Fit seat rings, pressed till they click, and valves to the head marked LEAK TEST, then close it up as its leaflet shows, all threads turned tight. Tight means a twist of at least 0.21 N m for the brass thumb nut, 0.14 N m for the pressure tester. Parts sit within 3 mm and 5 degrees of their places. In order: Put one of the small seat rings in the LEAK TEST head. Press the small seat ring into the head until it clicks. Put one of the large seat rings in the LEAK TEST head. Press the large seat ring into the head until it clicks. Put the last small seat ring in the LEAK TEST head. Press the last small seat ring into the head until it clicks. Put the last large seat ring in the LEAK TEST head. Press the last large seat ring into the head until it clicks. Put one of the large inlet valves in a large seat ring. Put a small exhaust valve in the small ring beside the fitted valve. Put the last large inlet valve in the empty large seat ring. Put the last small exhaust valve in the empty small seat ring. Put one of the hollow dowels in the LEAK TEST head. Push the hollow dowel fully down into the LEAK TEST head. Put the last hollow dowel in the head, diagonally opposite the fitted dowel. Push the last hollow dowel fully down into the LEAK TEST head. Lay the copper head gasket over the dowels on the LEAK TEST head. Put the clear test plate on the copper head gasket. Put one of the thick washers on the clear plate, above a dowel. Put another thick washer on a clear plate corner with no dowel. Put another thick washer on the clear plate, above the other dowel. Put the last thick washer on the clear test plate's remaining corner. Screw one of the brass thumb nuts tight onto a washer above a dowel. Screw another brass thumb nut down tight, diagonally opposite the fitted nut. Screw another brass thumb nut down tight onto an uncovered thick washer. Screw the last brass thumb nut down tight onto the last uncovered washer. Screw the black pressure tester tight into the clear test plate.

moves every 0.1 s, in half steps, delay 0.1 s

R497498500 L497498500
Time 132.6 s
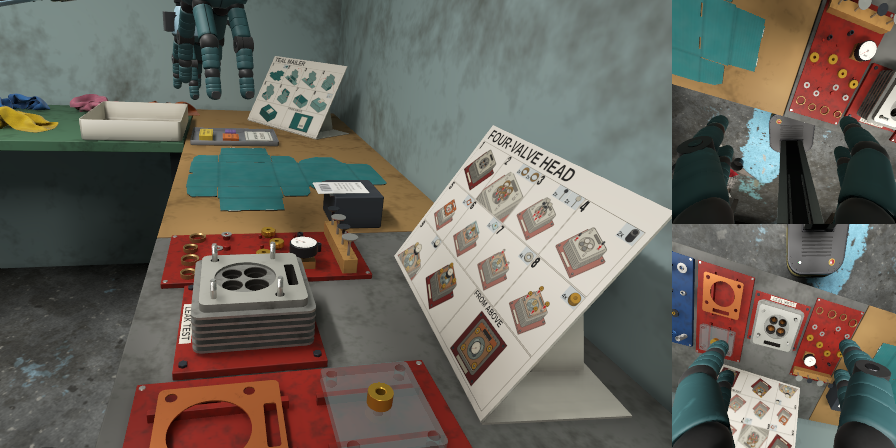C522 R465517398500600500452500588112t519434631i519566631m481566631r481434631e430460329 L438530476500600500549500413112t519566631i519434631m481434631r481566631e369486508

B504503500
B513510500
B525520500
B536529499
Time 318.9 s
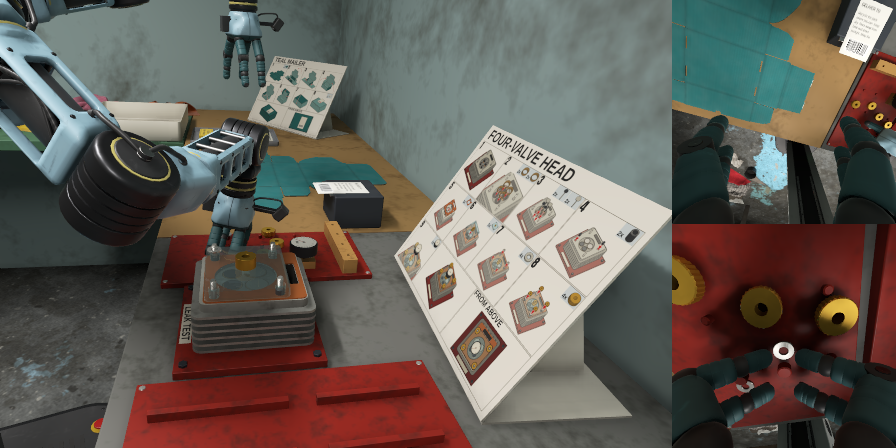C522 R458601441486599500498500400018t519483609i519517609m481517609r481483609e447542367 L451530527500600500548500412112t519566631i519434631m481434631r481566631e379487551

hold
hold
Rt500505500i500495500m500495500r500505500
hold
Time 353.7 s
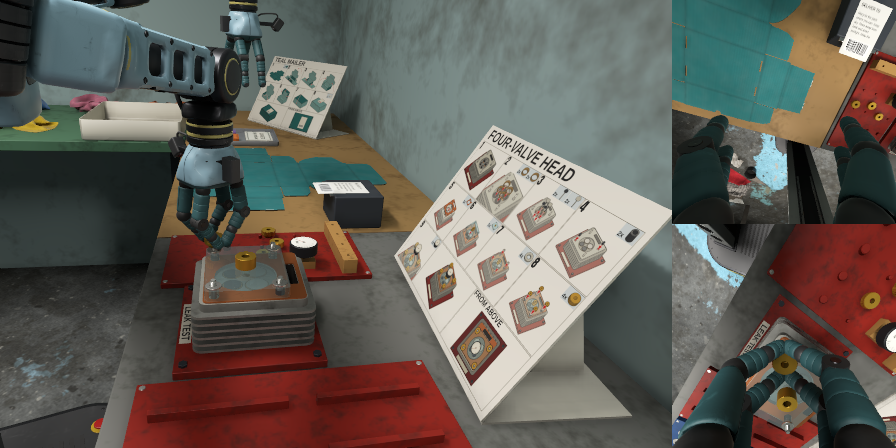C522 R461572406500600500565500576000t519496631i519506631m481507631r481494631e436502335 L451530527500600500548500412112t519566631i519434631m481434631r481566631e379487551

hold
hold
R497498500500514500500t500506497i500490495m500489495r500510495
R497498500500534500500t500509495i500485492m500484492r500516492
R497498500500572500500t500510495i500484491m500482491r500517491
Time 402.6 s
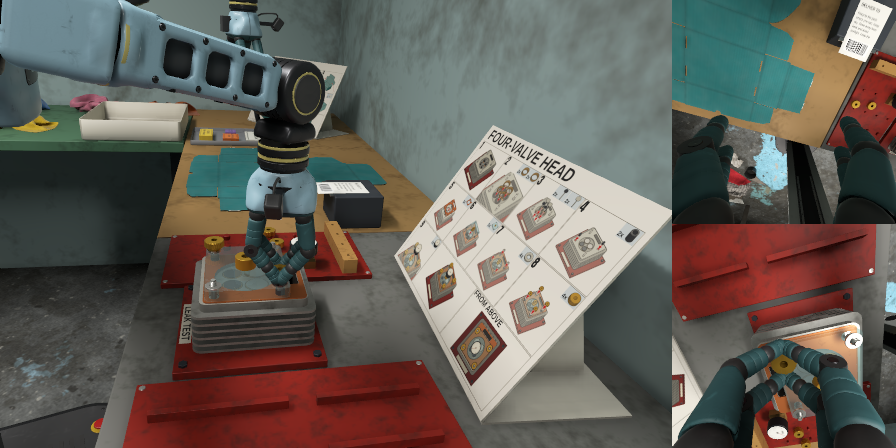C522 R487572385500600500403500523000t520496630i519503630m481504630r481498630e434499334 L451530527500600500548500412112t519566631i519434631m481434631r481566631e379487551

R497498503501648499500
R497498503501648499500
R497498503500648500500
R499498501500648500500
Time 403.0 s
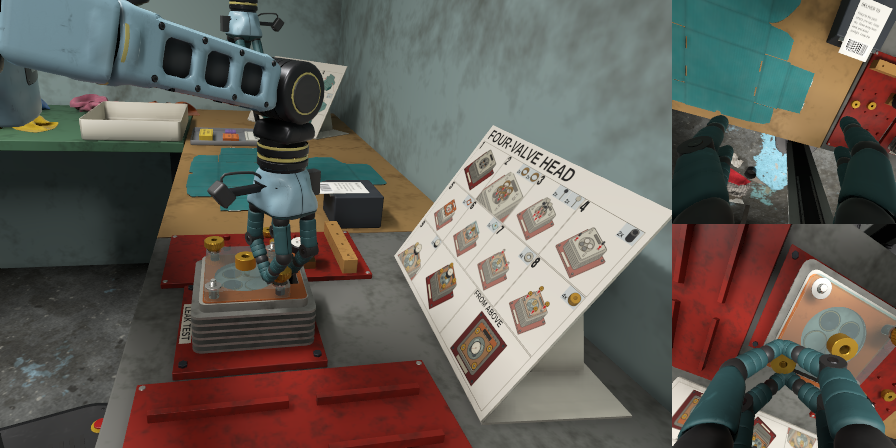C522 R487572386500600500455500589000t520495631i519502630m481504630r481498630e433498334 L451530527500600500548500412112t519566631i519434631m481434631r481566631e379487551

R499498501500648500500
R496498501501640499500
R496498501501600499500
hold
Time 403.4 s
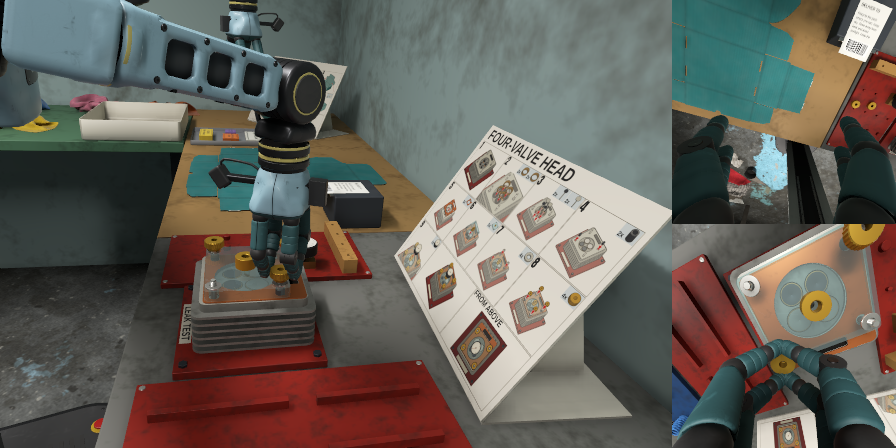C522 R487572386500600500537500593000t519495631i519502630m481504630r481498630e433498334 L451530527500600500548500412112t519566631i519434631m481434631r481566631e379487551

R496498501500518500500
hold
hold
hold
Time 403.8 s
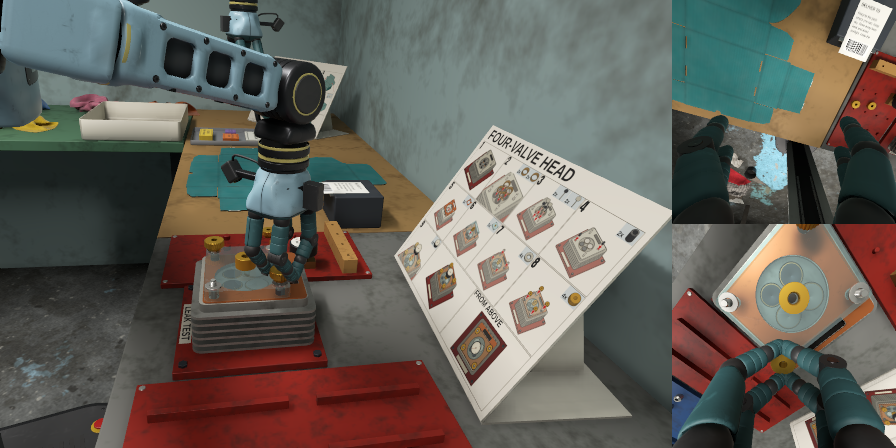C522 R487572386500600500550500586000t519495631i519502630m481504630r481498630e434498334 L451530527500600500548500412112t519566631i519434631m481434631r481566631e378487551

R496498501500484500500i500486492r500512493
R496498501500466500500t499506497i500492495m500492496r500506496
R497498503500424500500t499497499i500504499m500502499r500496499
R497498503500388500500t499490501i500511501m500510501r500489501
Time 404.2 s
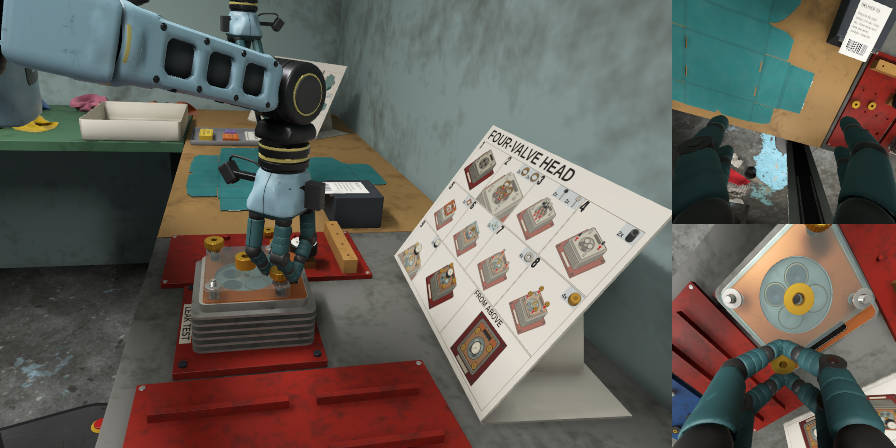C522 R487572386500600500535500594000t519496630i519503630m481504630r481496630e434499334 L451530527500600500548500412112t519566631i519434631m481434631r481566631e378487551

R496498501500360500500t499489501i500513501m500512501r500488501
R496498501500350500500t499489501i500513501m500512502r500489501
R497498500500348500500i500507501r500492501
R497498500500348500500t500498500i500502500m500502500r500497500
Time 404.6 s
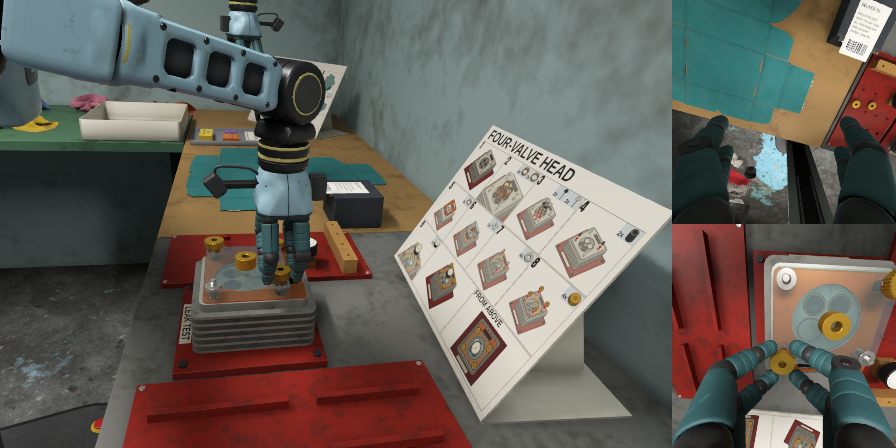C522 R487572386500600500453500588016t518484631i519516631m481515631r481484631e434499334 L451530527500600500548500412112t519566631i519434631m481434631r481566631e379487551

R497498500501348499500t500502500i500499500r500501500
R497498500501348499500m500499500
R497498500500348497500m500499500
R497498500499348499500
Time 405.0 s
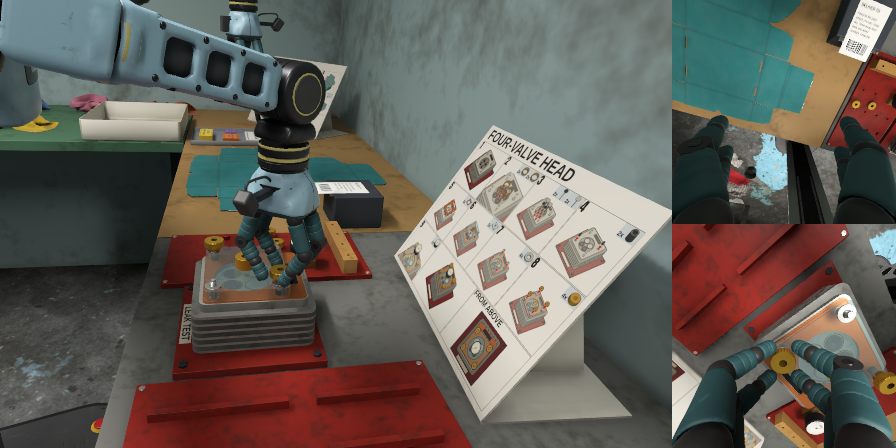C522 R487572386500600501402500518014t518485631i519515631m481515631r481485631e433498334 L451530527500600500548500412112t519566631i519434631m481434631r481566631e379487551

R497498500499348499500
R499498501500350500500
R499498501500350500500
R497500500500348500500
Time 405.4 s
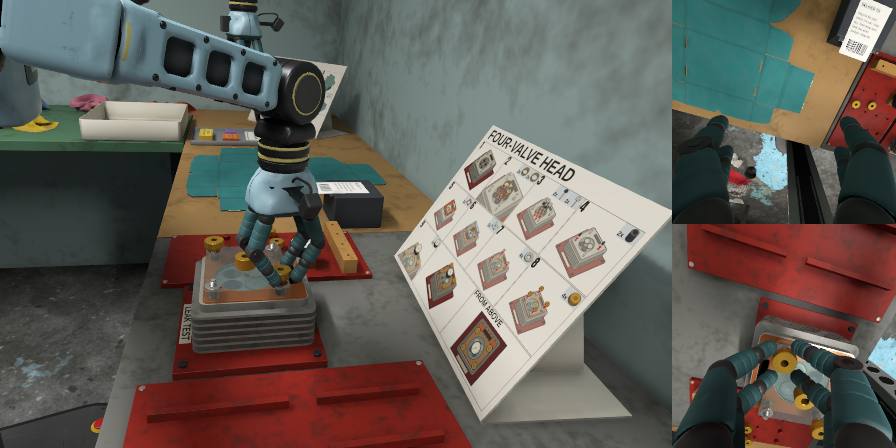C522 R487572386500600500424500435013t518485631i519515631m481515631r481485631e434498334 L451530527500600500548500412112t519566631i519434631m481434631r481566631e379487551

R496500501499348499500
R496498501500348500500
R497498500500348500500
R497498500500348500500
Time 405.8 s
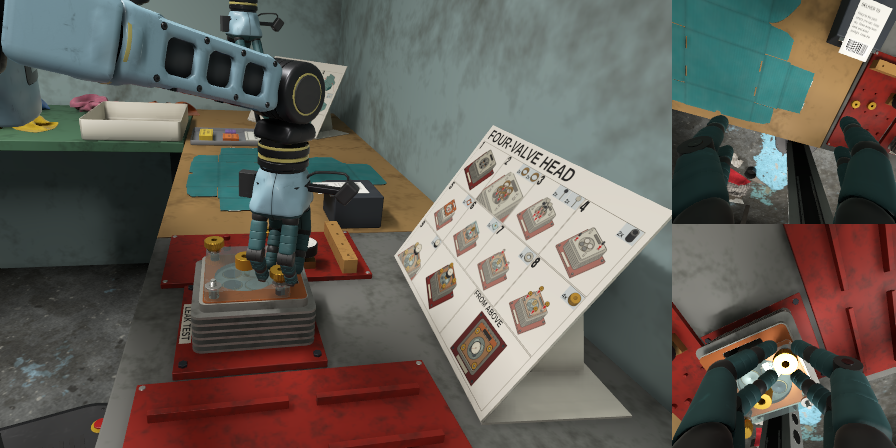C522 R487572386500600500504500400013t518485631i519515631m481515631r481485631e434498334 L451530527500600500548500412112t519566631i519434631m481434631r481566631e379487551

R497498500501348499500
R497498500501348499500
R497498500500350500500
R497498500500350500500
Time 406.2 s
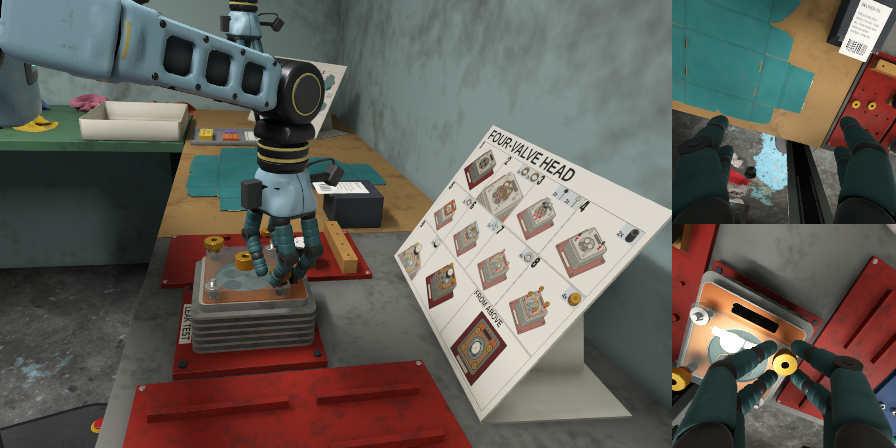C522 R487572386500600500580500440013t518485631i519515631m481515631r481485631e433498334 L451530527500600500548500412112t519566631i519434631m481434631r481566631e379487551

R499498501500348500500
R499498501500348500500
R497498500500348500500
R497498500500356500500
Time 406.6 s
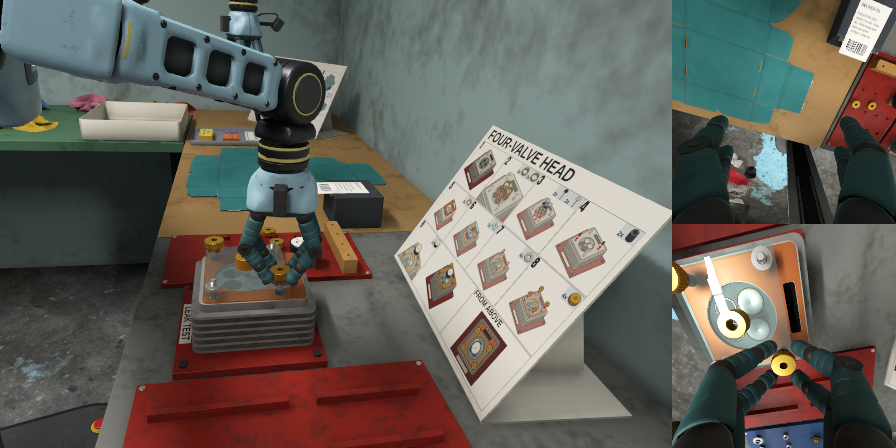C522 R487572386500600500597500525013t518485631i519515631m481515631r481485631e434498334 L451530527500600500548500412112t519566631i519434631m481434631r481566631e379487551

R497498500500398500500
R497498500499446499500
hold
hold
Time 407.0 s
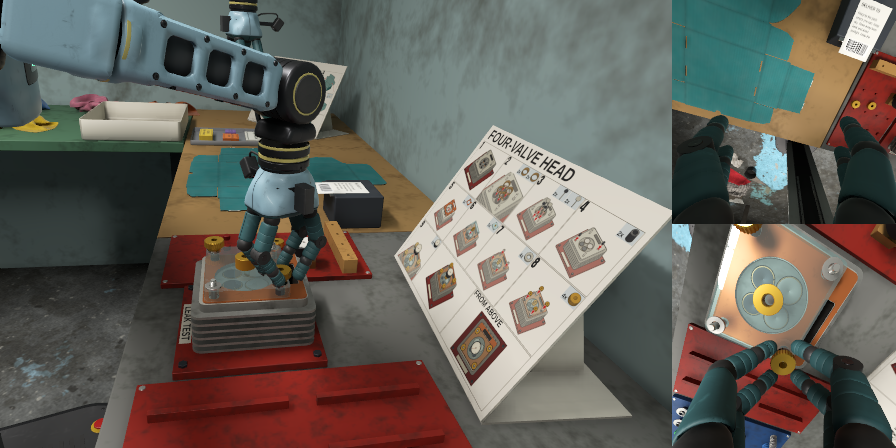C522 R487572386500600500576500565013t518485631i519515631m481515631r481485631e434498334 L451530527500600500548500412112t519566631i519434631m481434631r481566631e379487551

hold
R496498501500514500500t500504500i500496500m500496500r500504500
R496498501500534500500
R496500501500574500500t500504500i500496500m500496500r500504500
R499500501500612500500t500505500i500496500m500496500r500504500
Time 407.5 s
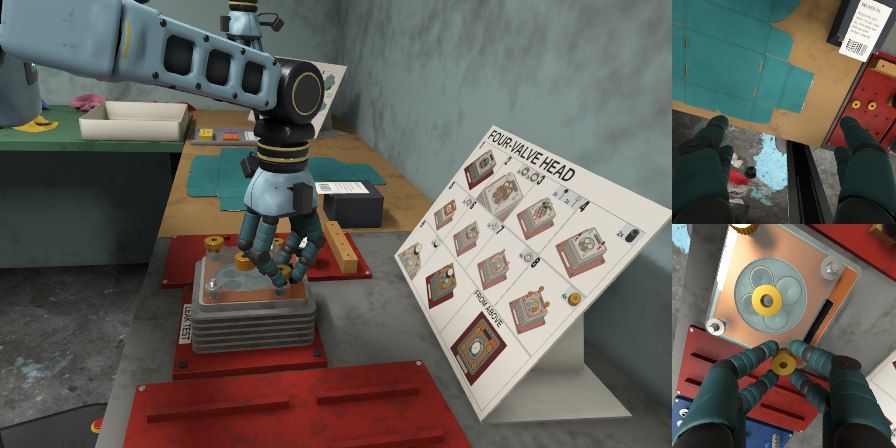C522 R487572386500600500583500556007t518489631i519512631m481512631r481488631e434498334 L451530527500600500548500412112t519566631i519434631m481434631r481566631e379487551

R499500501500638500500i500496500m500495500r500504500
R499498501501648499500t500505500i500496500r500504500
R497498503501652499500t500499500i500495500m500501500r500499500
R497498503501652499500t500499500i500495500m500501500
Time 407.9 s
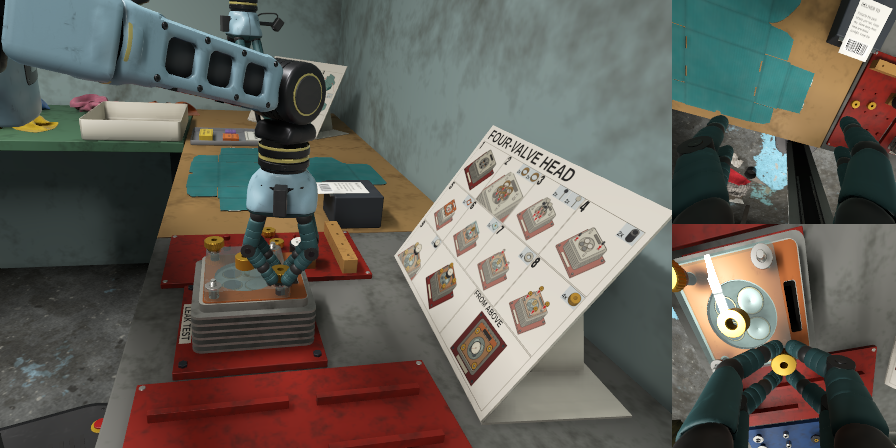C522 R487572385500600500598500481001t518492631i519509631m481509631r481491631e434498334 L451530527500600500548500412112t519566631i519434631m481434631r481566631e379487551

R497498503500652500500t500504498i500495498m500493497r500505498
R497498500500652500500t500509496i500490494m500485494r500512495
R497498500500652500500t500512495i500487492m500480491r500517493
R497498500500652500500r500514493
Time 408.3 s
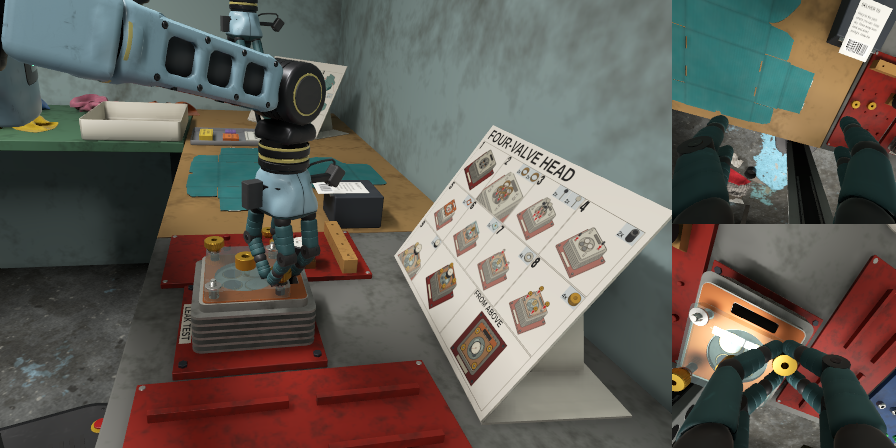C522 R487572386500600500546500411000t518494630i519505630m481507631r481494630e434498334 L451530527500600500548500412112t519566631i519434631m481434631r481566631e379487551

R496498501500652500500
R496496501500652500500
R496496501499652499500
R496496501499652499500e503510500
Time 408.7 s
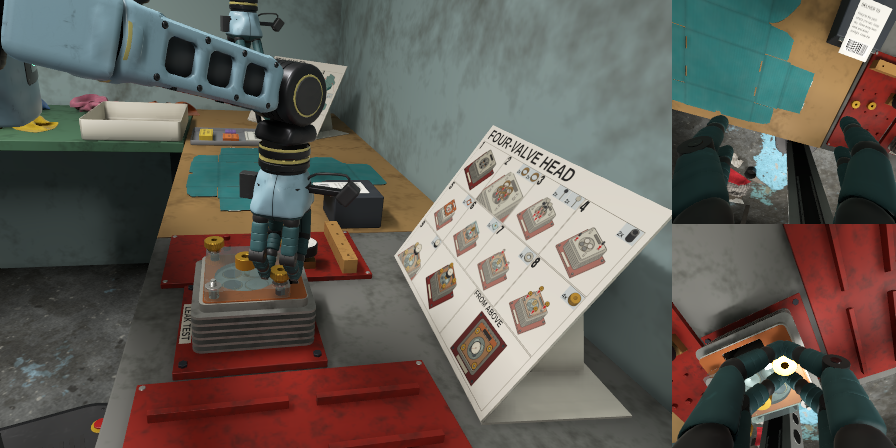C522 R487572386500600500460500408000t519497629i519503629m481507630r481495629e434497334 L451530527500600500548500412112t519566631i519434631m481434631r481566631e379487551

R496498501500652500500
R496498504500652500500
R496498504500652500500
R496496504500652500500
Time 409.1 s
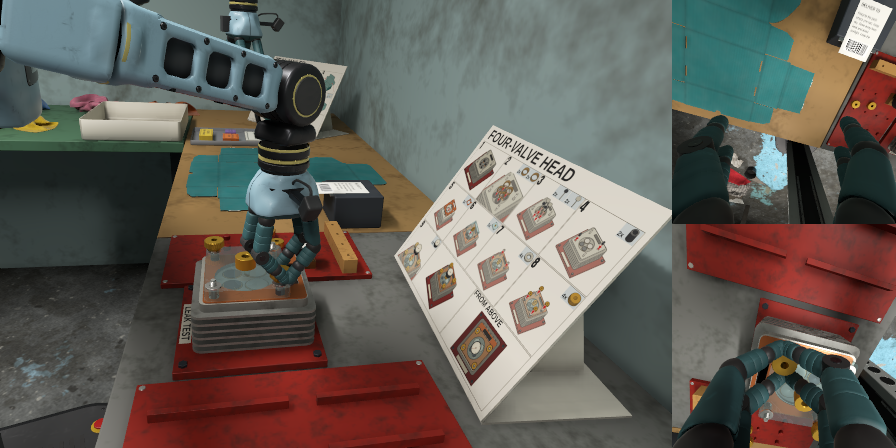C522 R487572385500600500403500474000t519496629i519503629m481507630r481495629e434498334 L451530527500600500548500412112t519566631i519434631m481434631r481566631e378487551

R496496504500652500500
R496496504500652500500
R497498503500652500500i500490495
R497496503500650500500
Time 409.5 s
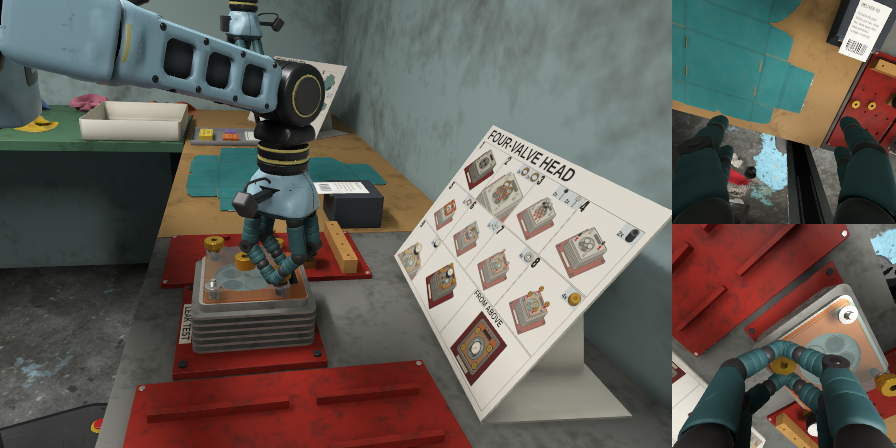C522 R487573385500600500420500559000t519496630i519502628m481504629r481497629e434498334 L451530527500600500548500412112t519566631i519434631m481434631r481566631e379487551

R497496503500650500500
R497496503500652500500
R497496503501652499500t499508496
R497496503501644499500
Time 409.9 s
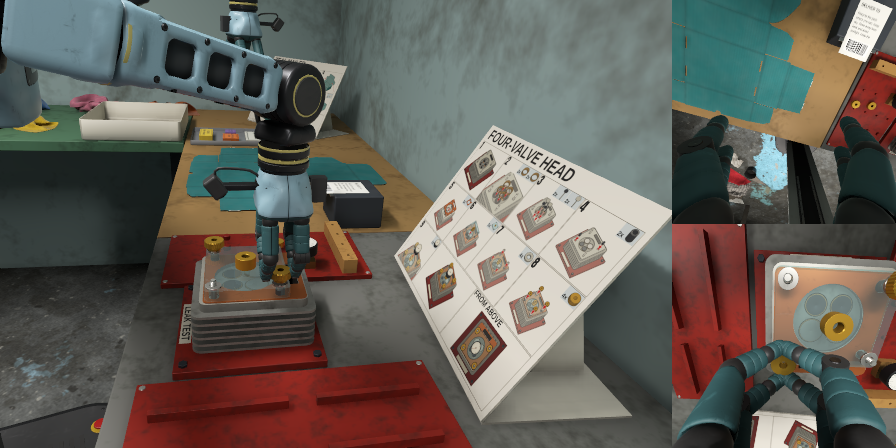C522 R487573386500600500496500600000t519496630i519502629m481504629r481497629e434498334 L451530527500600500548500412112t519566631i519434631m481434631r481566631e379487551

R497496503501602499500
R497496503500554500500
R497496503500518500500
hold
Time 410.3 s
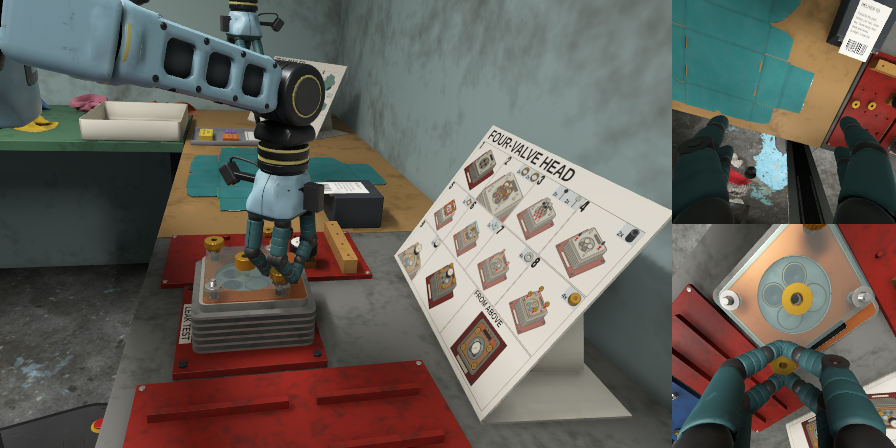C522 R487573386500600500549500587000t519496630i519502629m481504629r481497629e434498334 L451530527500600500548500412112t519566631i519434631m481434631r481566631e378487551

hold
R496496501500486500500m500488494r500511495
R497496503500466500500t500504498i500495497m500493496r500506497
R497496503499424499500t500496501i500505501m500503500r500496501
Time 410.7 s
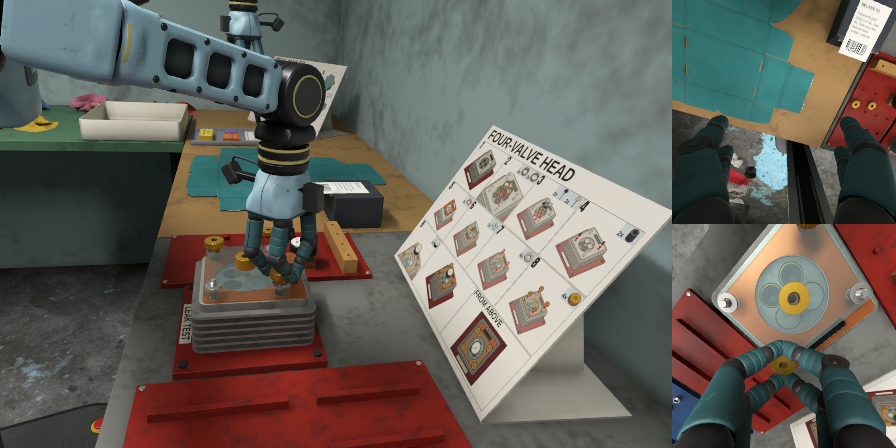C522 R487573386500600500547500588000t519496629i519502629m481504629r481496629e434498334 L451530527500600500548500412112t519566631i519434631m481434631r481566631e378487551

R497496503499386499500t500490502i500511503m500510502r500490502
R496496501500360500500t499489502i500513503m500512502r500490502
R497498500500350500500t499490501i500512502m500512502r500491501
R497500500500348500500t499493500i500506501r500494501
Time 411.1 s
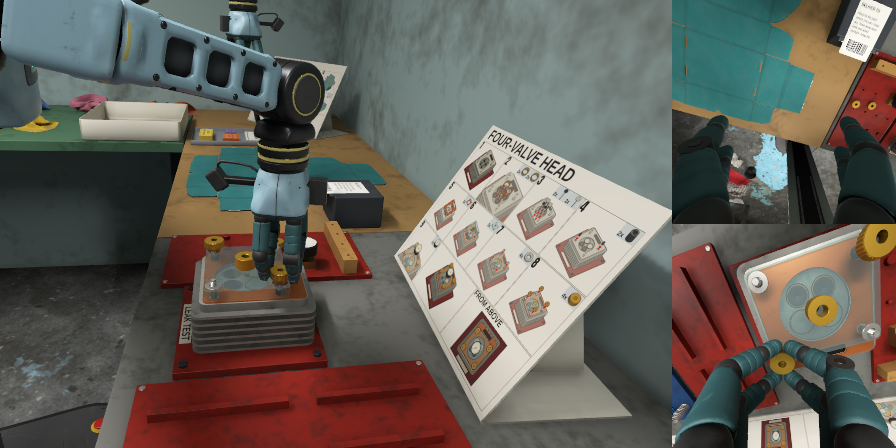C522 R487572386500600500485500599008t519487631i519512631m481512631r481487631e434498334 L450530527500600500548500412112t519566631i519434631m481434631r481566631e379487551

R497500500500348500500t500499500i500502500m500502500r500498500
R497498500500348500500i500499500m500499500r500501500
R497498500500348500500
R497498500499348499500
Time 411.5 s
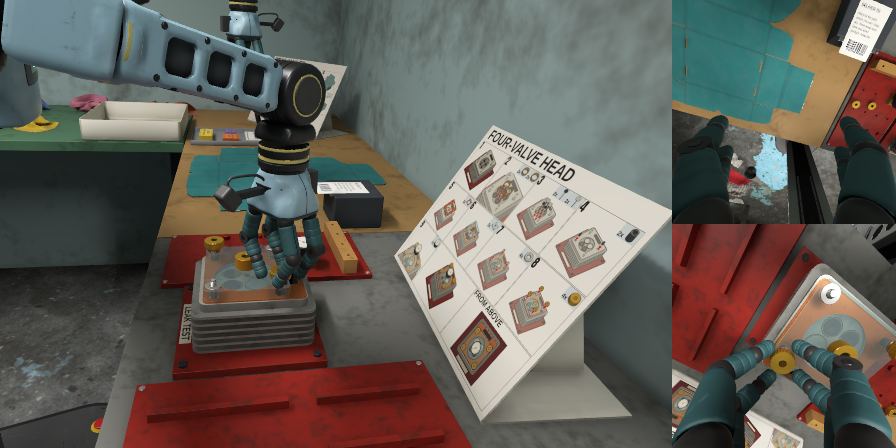C522 R487572386500600500413499550015t518484631i519515631m481516631r481484631e434498334 L451530527500600500548500412112t519566631i519434631m481434631r481566631e379487551

R497498500499348499500t500501500
R497498500499348499500
R497498500500348500500
R497498500500348500500
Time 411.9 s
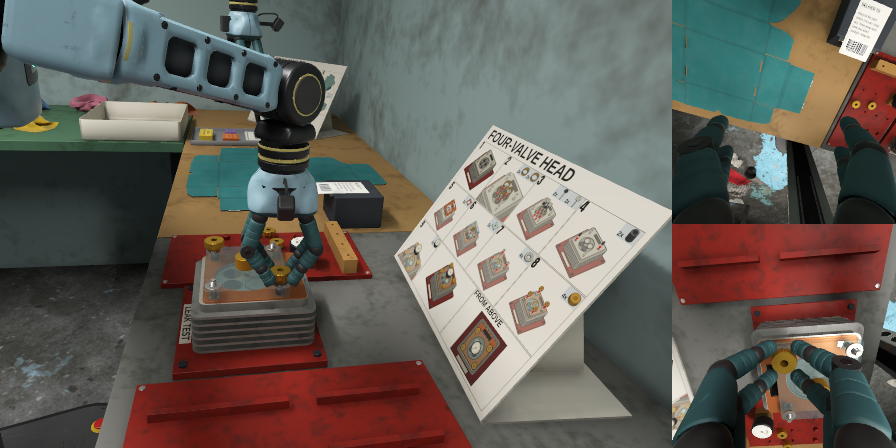C522 R487572386500600500407500463013t519485631i519515631m481515631r481485631e434498334 L451530527500600500548500412112t519566631i519434631m481434631r481566631e379487551

R497498500500350500500
R497498500500350500500
R496498501500348500500
R496498501500348500500
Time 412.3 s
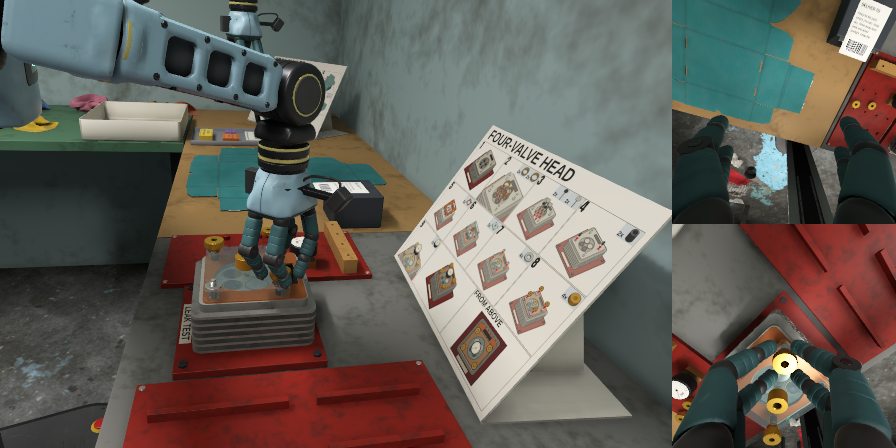C522 R487572386500600500470500405013t519485631i519515631m481515631r481485631e434498334 L451530527500600500548500412112t519566631i519434631m481434631r481566631e379487551

R499498501500348500500e501510499
R499498501500348500500
R499498501500348500500
R497498500500348500500
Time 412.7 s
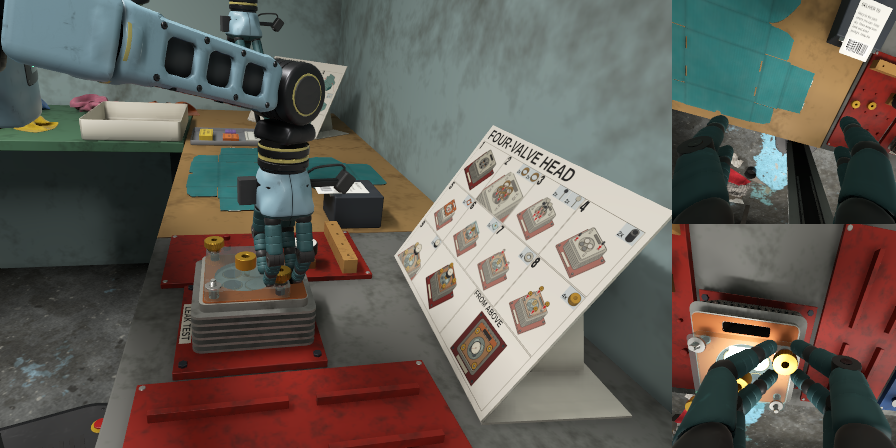C522 R487572386500600500556500417013t519485631i519515631m481515631r481485631e434498334 L451530527500600500548500412112t519566631i519434631m481434631r481566631e379487551

R497498500500350500500
R497498500500350500500
R497498500500348500500
R497498500500348500500
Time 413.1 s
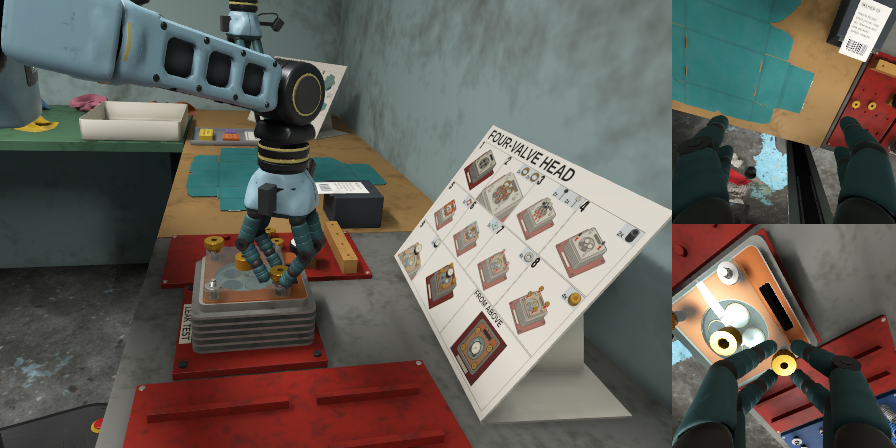C522 R487572386500600500600500491013t519485631i519515631m481515631r481485631e434498334 L451530527500600500548500412112t519566631i519434631m481434631r481566631e379487551

R497498500500356500500
R497498500500398500500
R497498500500446500500
hold
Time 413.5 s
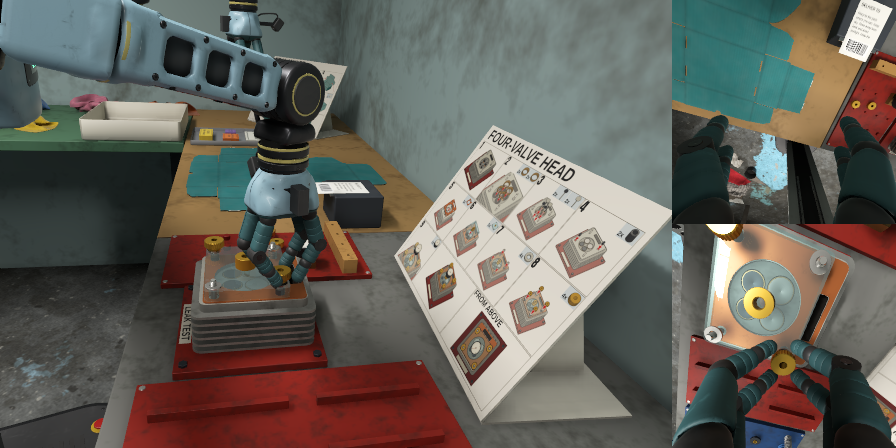C522 R487572386500600500579500562013t519485631i519515631m481515631r481485631e434498334 L451530527500600500548500412112t519566631i519434631m481434631r481566631e379487551

hold
hold
R496500501500514500500t500506500i500494500m500494500r500505500
R496500501500534500500
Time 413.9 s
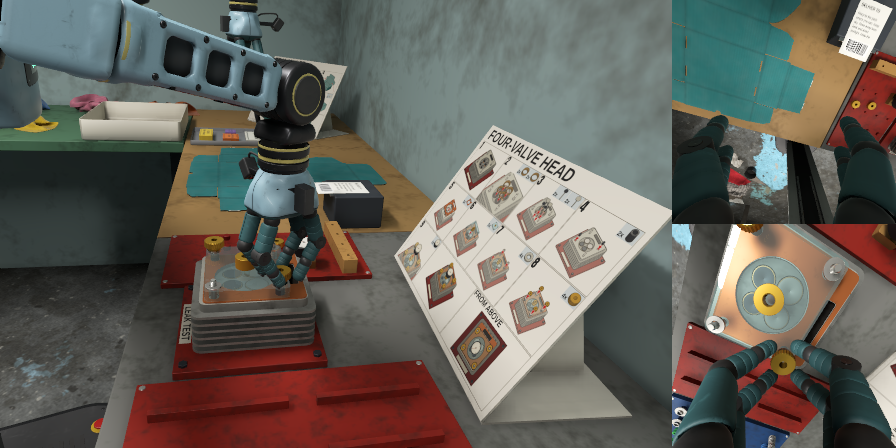C522 R487572386500600500577500564011t519486631i519514631m481514631r481486631e434498334 L451530527500600500548500412112t519566631i519434631m481434631r481566631e379487551

R496500501500574500500t500506500i500494500r500505500
R499498501500612500500t500506500i500494500m500499500r500506500
R497498500500638500500t500505500i500494500r500506500
R496498501500648500500r500505500
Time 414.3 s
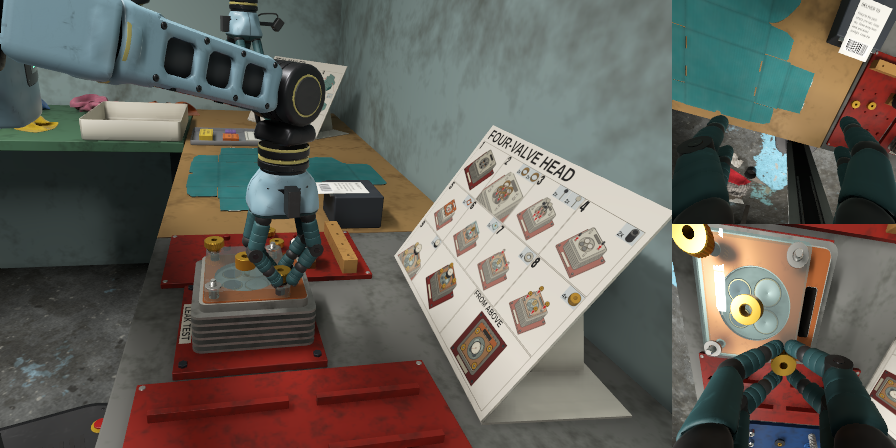C522 R487573386500600500599500513000t519493632i519507632m481511632r481492631e434498334 L451530527500600500548500412112t519566631i519434631m481434631r481566631e379487551

R497498503500652500500t500504498i500494497m500493498r500505498
R499498501500652500500t500508495i500488493m500487494r500510494
R499498501500652500500t500511493i500483490m500482491r500514491
R499498501500652500500t500510494i500484491m500484492
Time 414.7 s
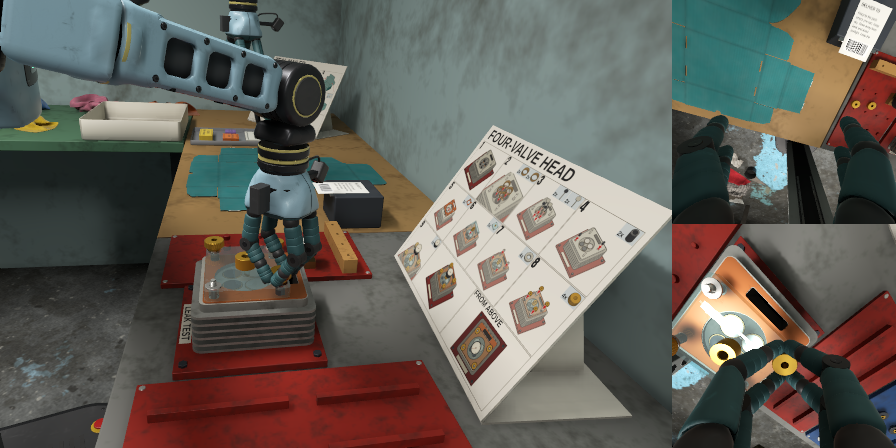C522 R487573386500600500573501431000t519494631i519506631m481508630r481495630e434498334 L451530527500600500548500412112t519566631i519434631m481434631r481566631e379487551

R497496503499652499500t500511495i500484492
R497496503499652499500m500484493
R497496503499652499500
R496496501500652500500
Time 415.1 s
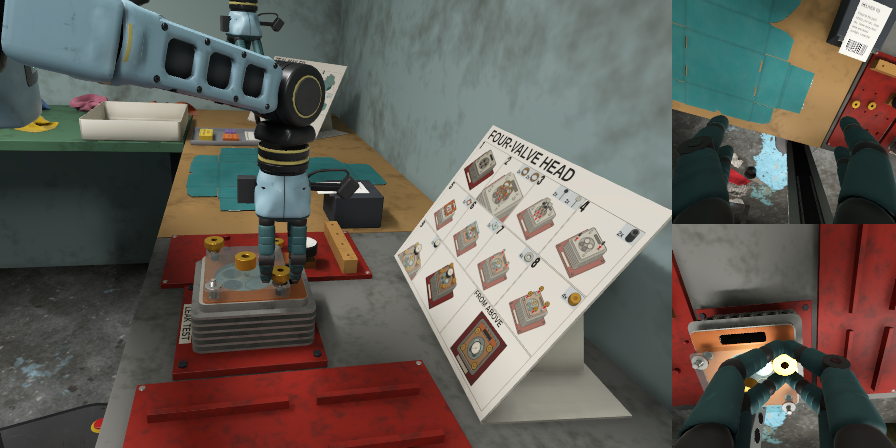C522 R487573386500600500492500400000t519495631i519506631m481507631r481496629e434498334 L451530527500600500548500412112t519566631i519434631m481434631r481566631e379487551

R496496501500652500500
R496496501500652500500
R497498503500652500500
R497498503500652500500
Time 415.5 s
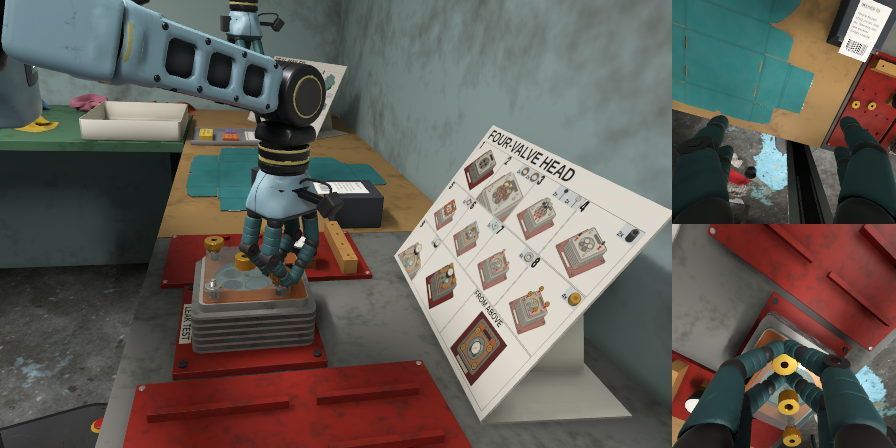C522 R487573385500600500417500444000t519495631i519506631m481507631r481495630e434498334 L451530527500600500548500412112t519566631i519434631m481434631r481566631e379487551

R497496503500652500500
R497496503500652500500
R497498503500652500500
R497498503500652500500
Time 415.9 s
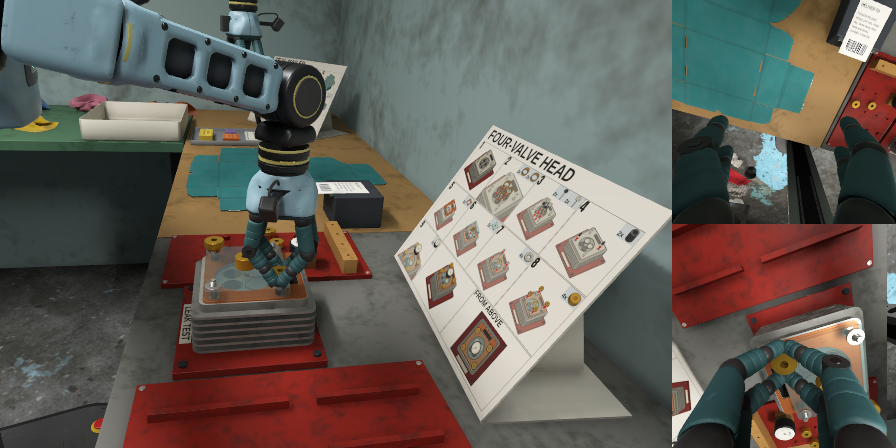C522 R487573385500600500405500530000t519494631i519506631m481507631r481495630e434498334 L451530527500600500548500412112t519566631i519434631m481434631r481566631e379487551

R497496503500652500500
R497496503500652500500
R497496503500652500500e501510499
R497498503500652500500
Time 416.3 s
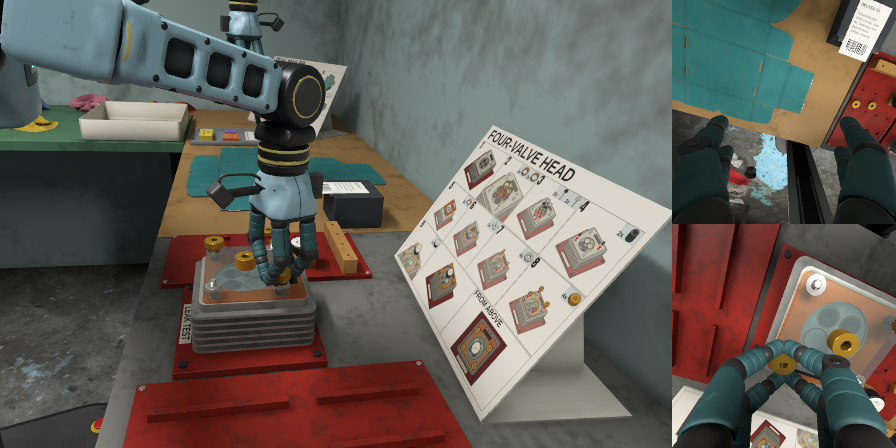C522 R487573385500600500464500593000t519494631i519505631m481506630r481495630e434498334 L451530527500600500548500412112t519566631i519434631m481434631r481566631e379487551

R497496503500652500500
R497498503500642500500
R497498503500602500500
hold
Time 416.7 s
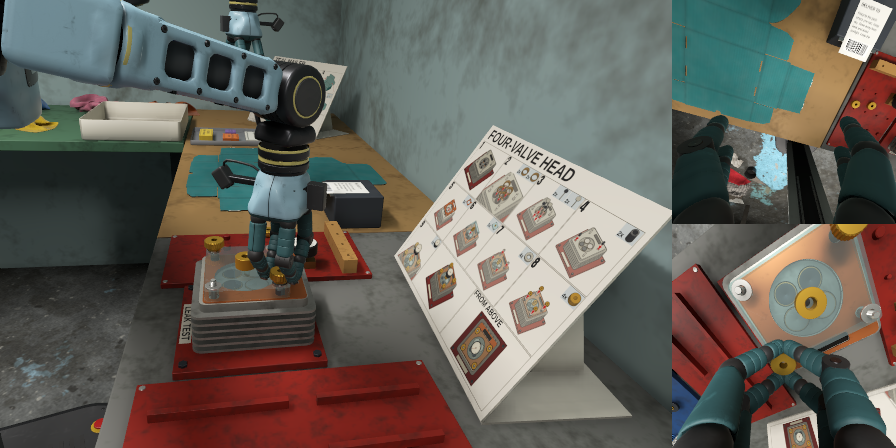C522 R487573385500600500543500590000t519494631i519505631m481506630r481495630e434499334 L451530527500600500548500412112t519566631i519434631m481434631r481566631e379487551

hold
hold
hold
R497496503500486500500t499508496i500489494m500489495r500510496
R497496503500468500500t500502499i500497499m500497499r500502500
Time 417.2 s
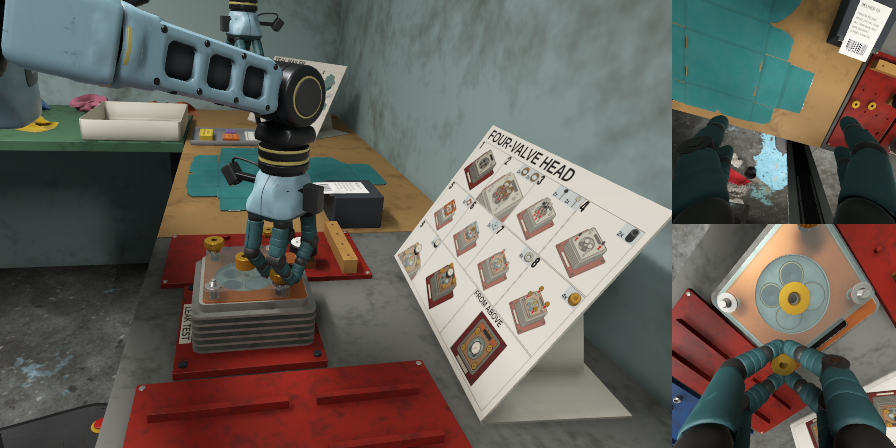C522 R487573385500600500550500587000t519494631i519505631m481506630r481495630e434499334 L451530527500600500548500412112t519566631i519434631m481434631r481566631e379487551

R497496503500426500500t500493500i500507500m500507500r500492501
R496496501501388499500t500492500i500509500m500513501r500486501
R496498501501360499500t499492500m500515501r500486501
R497500500500350500500t499494500m500508501r500488500
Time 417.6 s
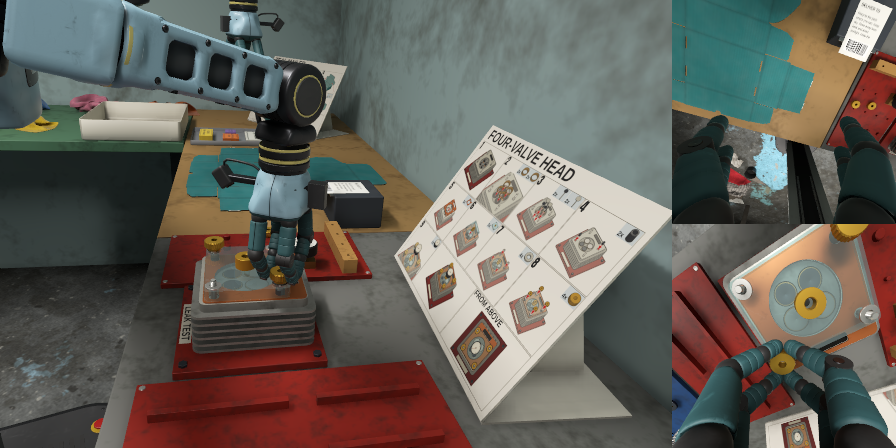C522 R487573386500600500507500600007t519488631i519511631m481512631r481487631e434498334 L451530527500600500548500412112t519566631i519434631m481434631r481566631e379487551

R497500500499348499500m500501500r500499500
R497498500499348499500t500499500r500503500
R497498500500348500500t500501500r500505500
R497498500500348500500
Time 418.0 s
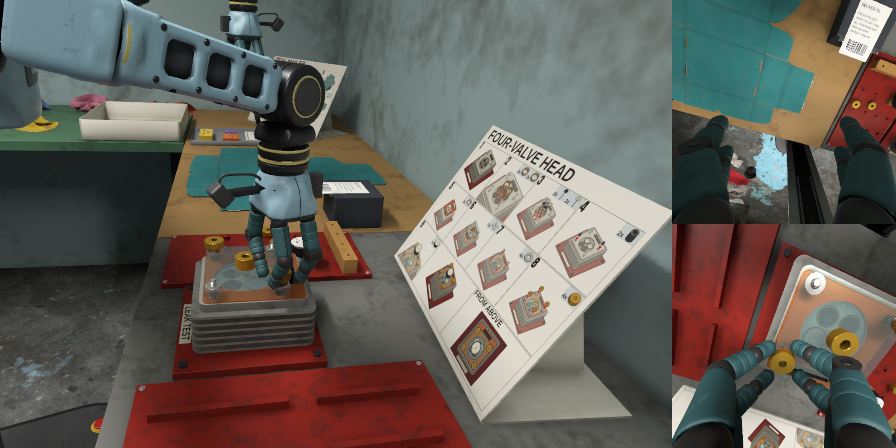C522 R487573386500600500427500568014t518484631i519515631m481516631r481483631e434498334 L451530527500600500548500412112t519566631i519434631m481434631r481566631e379487550

R497498500500348500500m500499500
R497498500499348499500
R497498500499348499500
R496498501499348499500
